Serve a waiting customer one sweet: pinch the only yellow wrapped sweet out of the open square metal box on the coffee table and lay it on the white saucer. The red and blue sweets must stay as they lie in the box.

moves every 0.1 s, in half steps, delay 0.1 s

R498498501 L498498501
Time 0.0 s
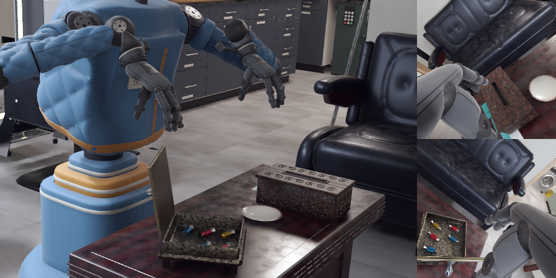C516 R476595612500600500582500443096t517487622i529606624m506607625r482607621e382570608 L544604716500600500418500557096t517513622i529394623m506393625r482393621e556593791

R497492502 L498492501
R497476502e503488500 L498476504499500498500e492484503
R497458502499500498500e502472503 L498460504e485472507
R495446504e505468503 L495448504e480468500
R498448504e510472503 L497446502e482468496
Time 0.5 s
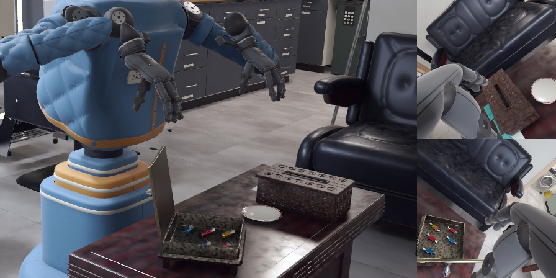C516 R475587612501600499582499443096t517487622i529606624m506607625r482607621e382564608 L543596717501600500418501557096t517513622i529394623m506393625r482393621e554587791

R500452500e510472503 L500452500e482468499
R500456500e507470505 L501458502e480472500
R498460501e504468505 L498462501e478476502
R500460503e504468505 L498460501e480474500
R501464502e507468505 L501462502e477478500
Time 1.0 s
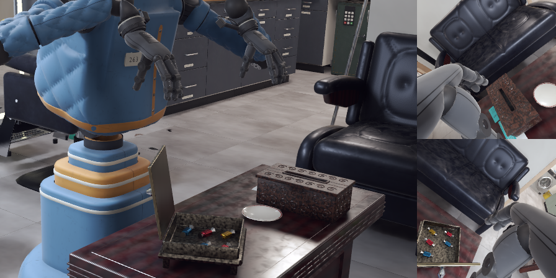C516 R475575612500600500582500443096t517487622i529606624m506607625r482607621e383554610 L543584716500600500418500557096t517513622i529394623m506393625r482393621e549579791

R501474502e502468506 L501474502e475480507
R501488502500500500500e501482504 L500490500e483490508
R498498501
L501500502501500502500
hold
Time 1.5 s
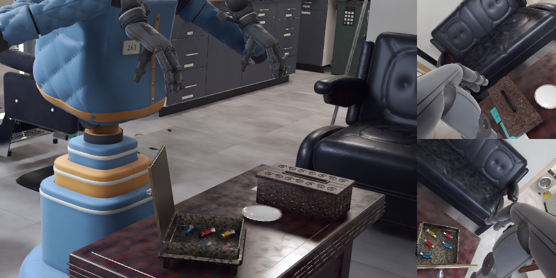C516 R476573612500600500582500443096t517487622i529606623m506607625r482607621e382549611 L544582716500600501418499557096t517513622i529394623m506393625r482393621e545577792

hold
L497496502
R500496503m500493500r500499500
Rm500467495r502480501
Rm500445474r504448488
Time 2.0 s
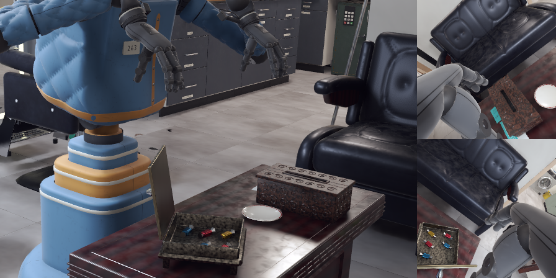C516 R476572612500600500582500443092t517487622i529606623m506585623r483594622e382549611 L544581716500600501418499557096t517513622i529394623m506393625r482393621e545577791

Ri500499500m500448458r505438458
Rm500471461r503457448
Rm500491478r501485460
Rm500497491
Rm500499494r500500495
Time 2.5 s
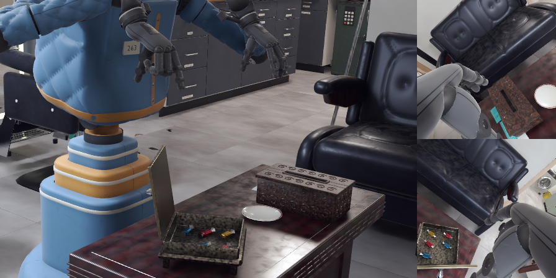C516 R476572612500600500582500443071t517487622i529605624m506544579r487540569e382549611 L544581716500600501418499557096t517513622i529394623m506393625r482393621e545577791

R498498501t500503501i499492502m500500496r500500498
R504510502500502500500t500508502i499487502
R511522501t500511502i499485501
R521536504498506501500t500511501i499489500
R528548506497510502500t500512500i499490500
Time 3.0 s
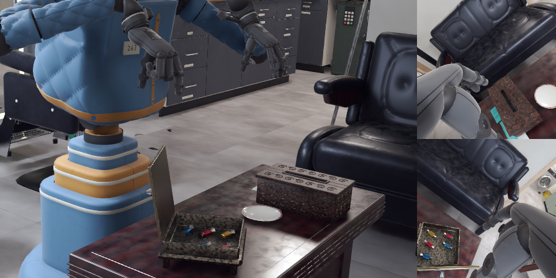C516 R478577612500600500581500441052t517498624i527589625m506544575r487540567e385553611 L544581716500600501418499557096t517513622i529394623m506393625r482393621e545576791

R533562507497512502500t500510500i499489500
R536570507496514501500t500510500i499489500
R540574509494518502500t500510500i499489500
R542574508495520504500t500509500i500495500
R543574510494520502500t500508500i500495500
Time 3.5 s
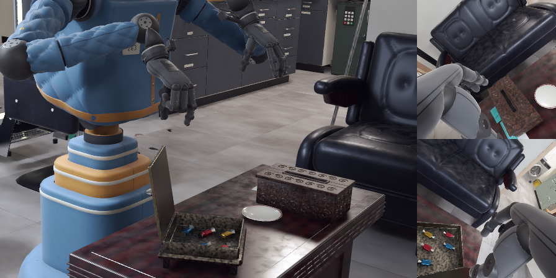C516 R490600613496600496569500428028t517514624i526574625m506544575r487540567e398567613 L544581716500600501418499557096t517513622i529394623m506393625r482393621e545576791

R542574508494520502500t500508500
R542572508494522502500t500501500i499493499
R543572510494524502500t501513497i499483495m500500497r500500497
R543574510495522504500t500503500i500501500m500500499r500500499e566518517
R545574508494522505500m500500501r500500501e570494509
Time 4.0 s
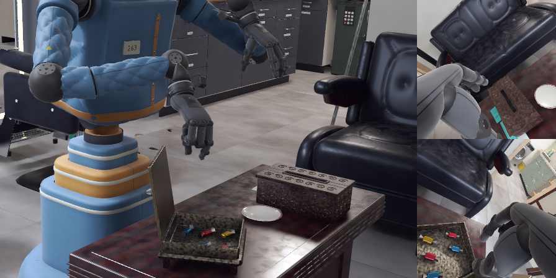C516 R501619615492599493554499416011t518525623i525561623m506544573r487540565e415577619 L544581716500600501418499557096t517513622i529394623m506393625r482393621e545577791

R545570505494522502500t499497501m500500502e574490510
R545570508494520502500r500500501e575492518
R542572508494520502500e578492522
R542572508496518501500e579492530
R539574508496516501500e580494537
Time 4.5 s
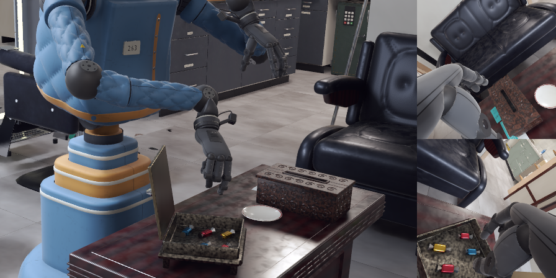C516 R514640616487599490537495407019t517522624i526571625m506544575r487540567e436575624 L544581716500600501418499557096t517513622i529394623m506393625r482393621e545577791

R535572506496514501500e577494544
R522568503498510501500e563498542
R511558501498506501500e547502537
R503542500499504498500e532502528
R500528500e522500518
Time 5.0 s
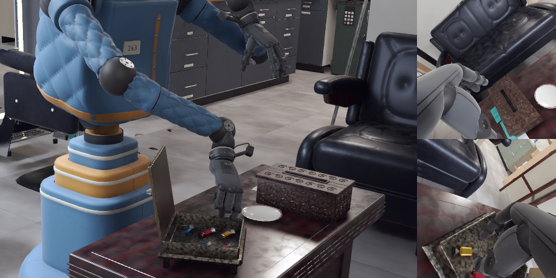C516 R519659617485598489528494404019t517522624i526571625m506544575r487540567e451574633 L544581716500600500418499557096t517513622i529394623m506393625r482393621e545576791

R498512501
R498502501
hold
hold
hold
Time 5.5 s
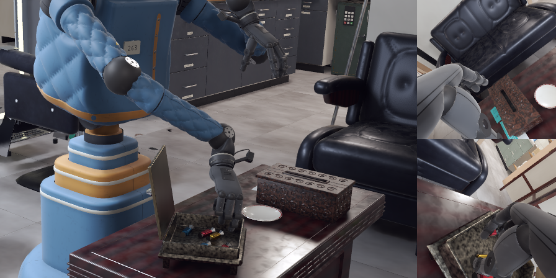C516 R520660617485598489529494404019t517522624i526571625m506544575r487540567e452574634 L544581716500600501418499557096t517513622i529394623m506393625r482393621e545576791

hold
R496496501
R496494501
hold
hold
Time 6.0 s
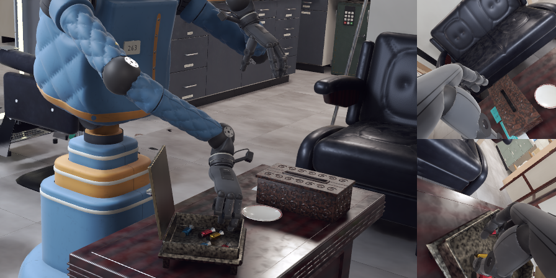C516 R519660617485598489529494404019t517522624i526571625m506544575r487540567e451574634 L544581716500600501418499557096t517513622i529394623m506393625r482393621e545576791

hold
R490500487497500500500t500501500i500498500e502494496
R482504474e499488488
R478504466496500498500e491492489
R481502469
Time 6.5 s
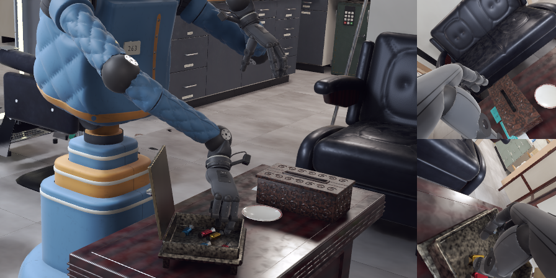C516 R516661611486598487529491405017t517523624i526569625m506544575r487540567e450572631 L544581716500600500418499557096t517513622i529394623m506393625r482393621e545577791

R486502483499500498500
R495500497499500498500
hold
hold
R498500501
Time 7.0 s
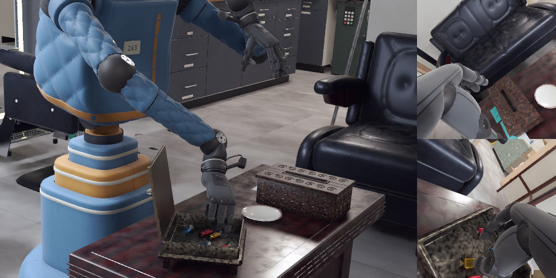C516 R515662610487598486529490405017t517523624i526569625m506544575r487540567e449572631 L544581716500600501418499557096t517513622i529394623m506393625r482393621e545576791

R500504500
R500506500
R498508501
R498496501
R496496501
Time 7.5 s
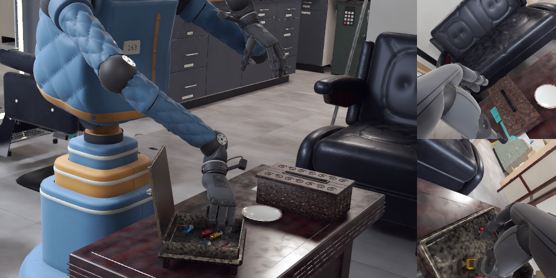C516 R515662610487598486529491405017t516523624i526569625m506544575r487540567e450573631 L544581716500600500418499557096t517513622i529394623m506393625r482393621e545576791

Rt501500500
hold
hold
hold
R500498500
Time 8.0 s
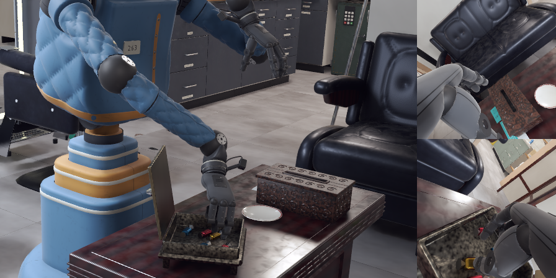C516 R515662609487598486529490405016t517524624i526569625m506544575r487540567e449573631 L544581716500600501418499557096t517513622i529394623m506393625r482393621e545576791

R502500496
R507500492
R510500490
R511500489
R510498487
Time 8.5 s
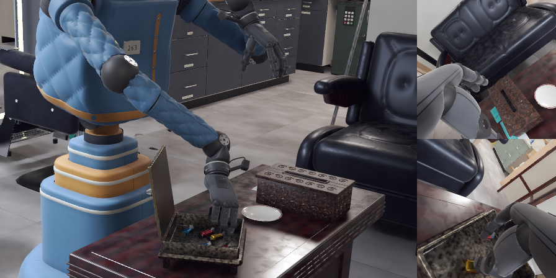C516 R518662607487598486528490405016t516524624i526569625m506544575r487540567e451573633 L544581716500600500418499557096t517513622i529394623m506393625r482393621e545576791

R507496492t501499500
R503494498
R497490502500496500500
R493486508501494502500
R491488512504488505500
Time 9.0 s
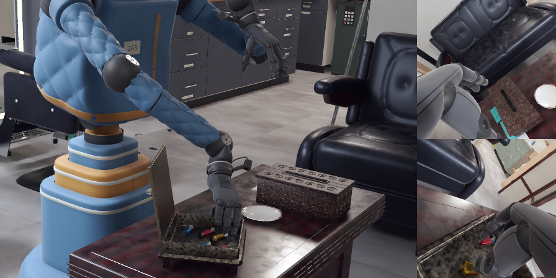C516 R518661607486598486531491405017t517523624i526569625m506544575r487540567e451572632 L544581716500600501418499557096t517513622i529394623m506393625r482393621e545576791

R491494517507484505500
R491498515507486505500t499501500
R493500513504490505500
R496500508501494502500
R497498502
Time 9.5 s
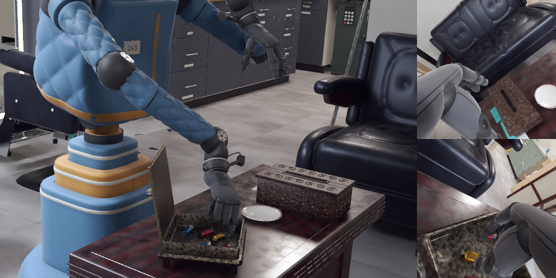C516 R517661610484598489541496409016t516524624i526569625m506544575r487540567e449570629 L544581716500600501418499557096t517513622i529394623m506393625r482393621e545576791

hold
hold
hold
hold
R501496502
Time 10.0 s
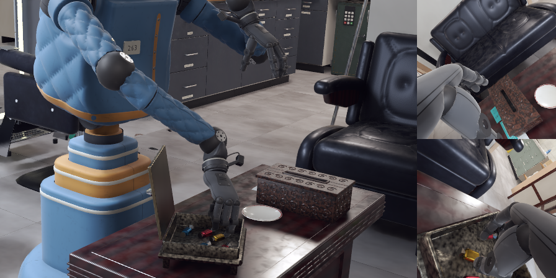C516 R517661610484598489542496409016t516524624i526569625m506544575r487540567e448570629 L544581716500600501418499557096t517513622i529394623m506393625r482393621e545576791

hold
hold
hold
R497498502504494499500t500501500i500499500
R494502502512484499500
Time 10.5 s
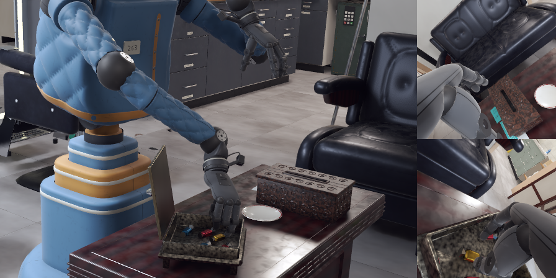C516 R517661611484598490543498410016t516524624i526569625m506544575r487540567e448570629 L544581716500600501418499557096t517513622i529394623m506393625r482393621e545576791

R493504501512484499500
R496506501
R500508503
R498510501
R498508501
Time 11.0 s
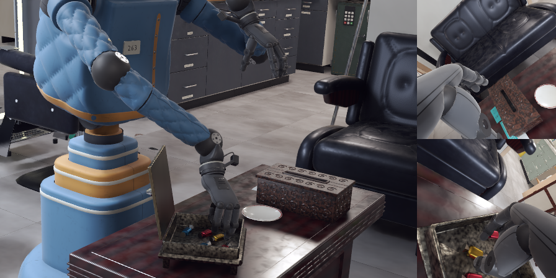C516 R516664611485599494550502413015t517525624i525568625m506544575r487540567e446570627 L544581716500600501418499557096t517513622i529394623m506393625r482393621e545576791

R498508501
R498508501
R497508500
R497508500
R498496501
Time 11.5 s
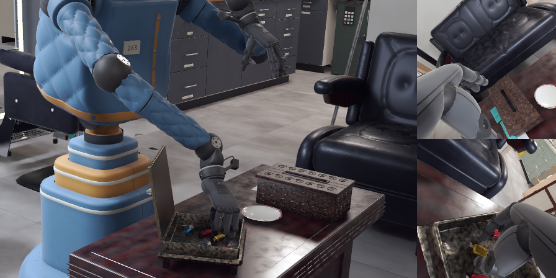C516 R517666610486599493549501413014t517525624i525566624m506544575r487540567e447572629 L544581716500600500418500557096t517513622i529394623m506393625r482393621e545576791

R495496504
Ri500502500
Ri500501500
hold
hold
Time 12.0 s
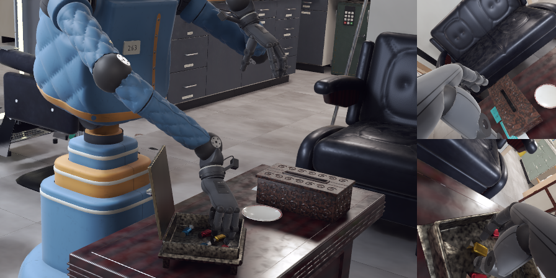C516 R516666611486599494550502413015t517524624i525569625m506544575r487540567e447572628 L544581716500600501418499557096t517513622i529394623m506393625r482393621e545576791

Rt500503500i500498500
Rt500505500i499495500
hold
Rt500504500i499495500
Rt500504500i499495500
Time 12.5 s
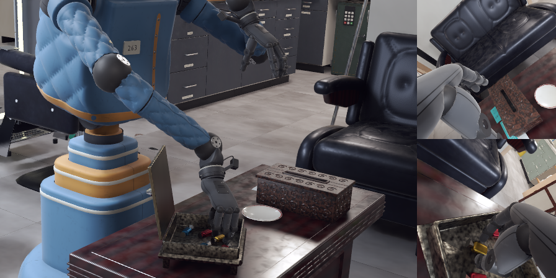C516 R516666611485599494550502413008t517529624i525564625m506544575r487540567e447572628 L544581716500600501418499557096t517513622i529394623m506393625r482393621e545576791

Rt500502500i500497500
Rt501504499i500496499m500500499r500500499
Rt501507498i499492497m500500497r500500497
Rt501509498i499491497
Rt501509498i499491497m500500497r500500497
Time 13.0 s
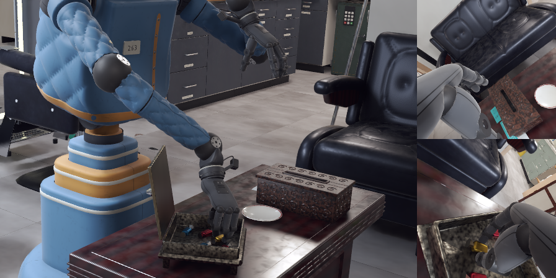C516 R516666611485599494550502413004t516532623i525561625m506544573r487540565e447572628 L544581716500600501418499557096t517513622i529394623m506393625r482393621e545576791

Rm500500497r500500497
Rm500500497r500500497
Rm500500497r500500497
R498494501
R498482501m500500497r500500497
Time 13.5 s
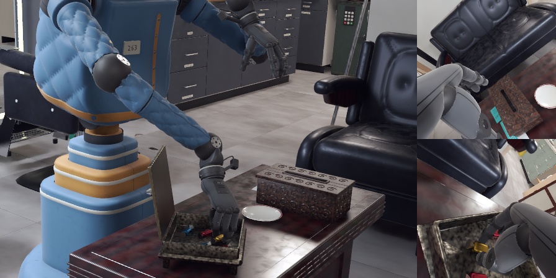C516 R516665611485599494550502413004t516532623i525561625m506544568r487540560e447571628 L544581716500600501418499557096t517513622i529394623m506393625r482393621e545576791

R498466501
R502450506500496500500
R507442515500494500500m500500497r500501499
R515444532500490500500
R524454550500486500500
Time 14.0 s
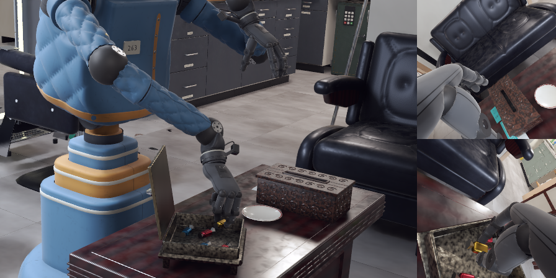C516 R518654614486599493554502416004t516532623i525561625m506544564r487541558e445565624 L544581716500600501418499557096t517513622i529394623m506393625r482393621e545576791

R531468565500484500500m500501499r500501499
R536482578500480500500
R541496588500476500500
R540508590500474500500
R537516590500474500500
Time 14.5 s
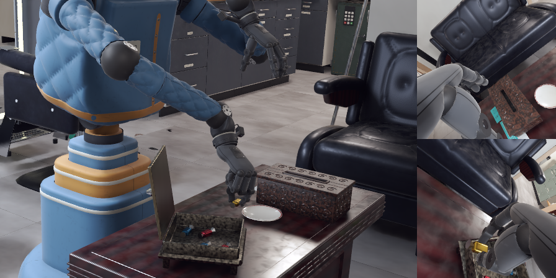C516 R529651636488599490570502428004t516532623i525561625m506545563r487542557e454564630 L544581716500600501418499557096t517513622i529394623m506393625r482393621e545576791

R539522589500474500500
R541526588500474500500
R541528585502474499500
R541534582502474499500t503509497i499491497r500501500
R540538578500478500500t503510497i499490497
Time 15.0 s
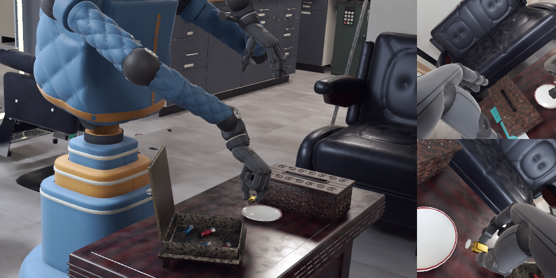C516 R542660661490599488586502450004t516532623i525561625m506545563r486542557e464571646 L544581716500600501418499557096t517513622i529394623m506393625r482393621e545576791

R538540564499482498500
R531540549500486497500e509544579
R516538530500492497500e497546564
R503532510e493536546
R498516501e496520524
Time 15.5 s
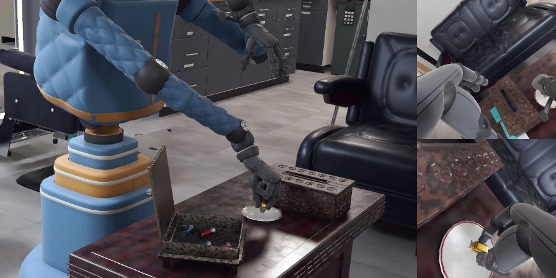C516 R549670671492599486590502457004t516533623i525561625m506545563r486543557e467581664 L544581717500600501418499557096t517513622i529394623m506393625r482393621e545576791

R496502498500500500500
hold
hold
hold
hold
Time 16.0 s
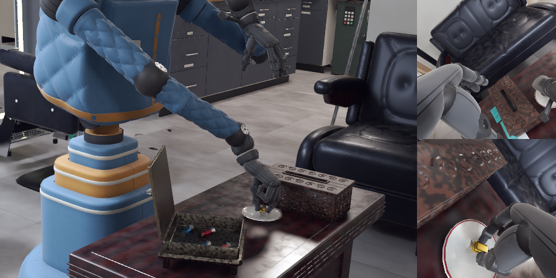C516 R548671671492599486590502457004t516533623i525561625m506545563r486543557e467581664 L544581717500600500418499557096t517513622i529394623m506393625r482393621e545576791

hold
R496498498
hold
hold
hold
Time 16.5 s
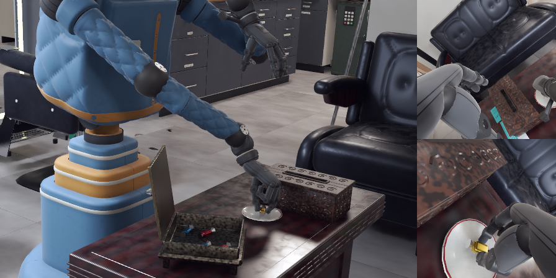C516 R548671670492599486590502457004t516533623i525561625m506545563r486543557e467581664 L544581717500600500418499557096t517513622i529394623m506393625r482393621e545576791

R497498500
R497502500
R498506501
R498508501
R496508501
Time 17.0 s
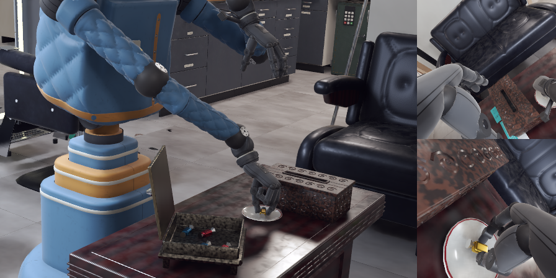C516 R548673670492599486590502457004t516533623i525561625m506545563r486543557e467582667 L544581717500600500418499557096t517513622i529394623m506393625r482393621e545576791

R497508500
R497508500
R497496500
hold
hold
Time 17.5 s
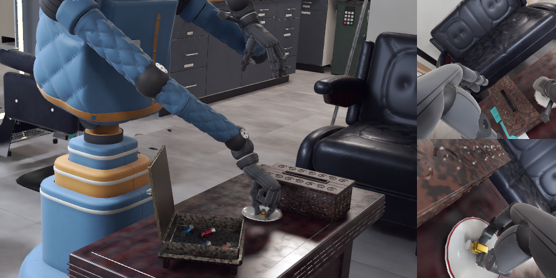C516 R549674670492599487590502457004t516531623i525560625m506545563r486543557e467582668 L544581716500600501418499557096t517513622i529394623m506393625r482393621e545576791

R496496501
hold
hold
R494496499t503510497i499492497
R494494499t502504499i500496499
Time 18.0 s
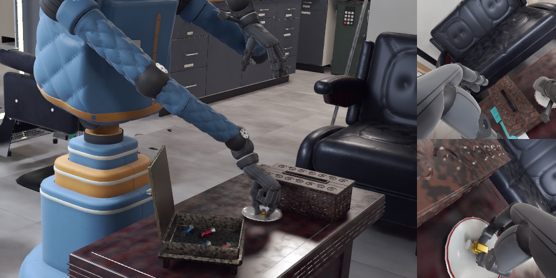C516 R548674670492599486590502457004t516532623i525560625m506545563r486543557e467582667 L544581717500600500418499557096t517513622i529394623m506393625r482393621e545576791

R497494500t500499500i500501500
R497492500
R497488500t500498500i500501500
R497482500t500498500i500502500
R496472501t500496500i500504500
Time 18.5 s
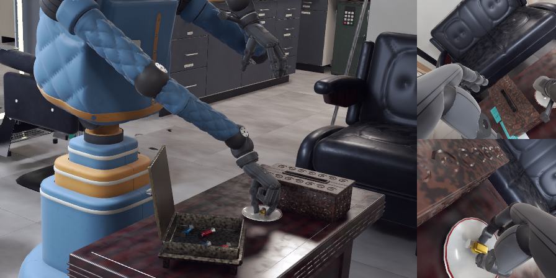C516 R548671670492599486590502457009t516529623i525563625m506545563r486543557e467581665 L544581717500600500418499557096t517513622i529394623m506393625r482393621e545576791

R490456500t500491500i501510500m500499505r500498504
R480438500t500486500i501514500m500500506r500499505e487482441
R470426503t500486500i501514500m500500506r500499505e481480434
R458424505t501491500m500500506r500499505
R448432505m500499505r500499505
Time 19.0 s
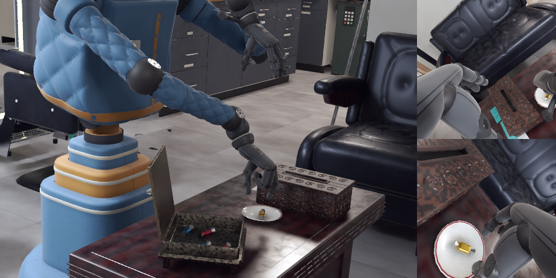C516 R542655671492599486590501457031t516514623i526579625m506544571r487541563e462576648 L544581716500600500418499557096t517513622i529394623m506393625r482393621e545576791

R448446505m500499504
R455462505m500500502
R474480503
R490494500
hold
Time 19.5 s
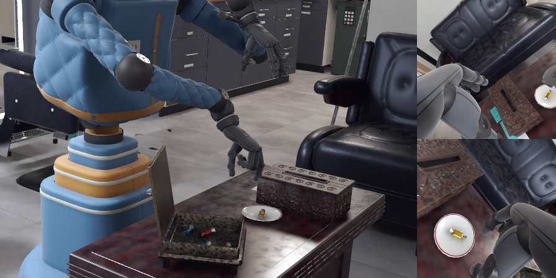C516 R533647672492599486590501457033t517512623i527580625m506544575r487541566e458572640 L544581716500600500418499557096t517513622i529394623m506393625r482393621e545576791

hold
hold
hold
hold
R501498502
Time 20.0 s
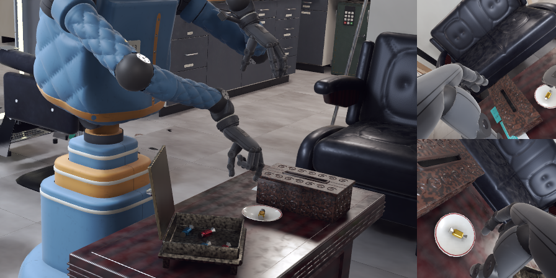C516 R533647672492599486590502457033t517512623i527580625m506544575r487541566e458573640 L544581716500600500418499557096t517513622i529394623m506393625r482393621e545576791

hold
hold
hold
hold
hold
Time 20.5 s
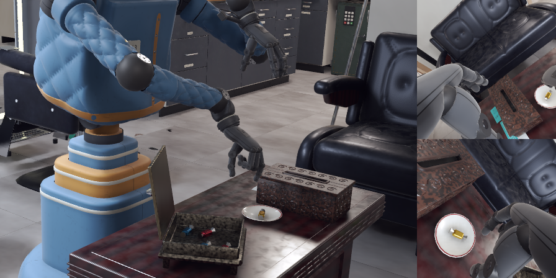C516 R534647672492599486590502457033t517512623i527580625m506544575r487541566e459573640 L544581716500600500418499557096t517513622i529394623m506393625r482393621e545576791

hold
hold
hold
hold
hold
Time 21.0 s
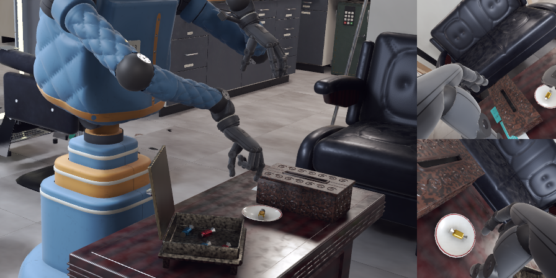C516 R534647672492599486590502457033t517512623i527580625m506544575r487541566e459573640 L544581716500600500418499557096t517513622i529394623m506393625r482393621e545576791

hold
hold
hold
hold
hold
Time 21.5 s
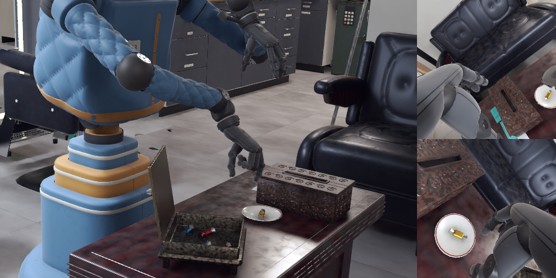C516 R534647672492599486590502457033t517512623i527580625m506544575r487541566e459573640 L544581716500600500418499557096t517513622i529394623m506393625r482393621e545576791

done
